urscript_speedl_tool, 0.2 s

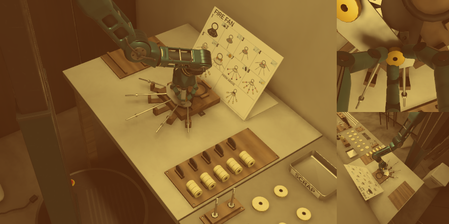R 78 1261 1315, 0 100 -1, 82 0 -57, 18, tips 0 -16 150, 19 11 152, -12 7 151. Base. Camera 1324, 1 71 70, 100 -1 0

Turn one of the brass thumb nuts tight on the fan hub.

speedl(in_tool([0.000, 0.000, -0.006, 0.00, 0.00, 0.00]), a=5)
rq_move(226)
set_thumb([0.000, -0.066, 0.033])
set_index([0.103, 0.053, 0.061])
set_middle([-0.090, 0.040, 0.055])
set_base([0.000, 0.000, 0.00])
